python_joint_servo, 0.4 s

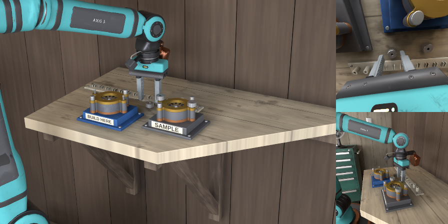R joints 25 -10 118 0 72 -29, 492 -203 36, 0 0 -100, -6 100 0, 44. Camera -925 -918 712, 83 38 -42, 41 -91 -2
arm.servo_j([0.442, -0.178, 2.056, 0.002, 1.265, -0.501])
arm.gripper.move(0.044)

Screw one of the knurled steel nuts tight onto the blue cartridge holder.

arm.servo_j([0.443, -0.169, 2.083, 0.002, 1.230, -0.503])
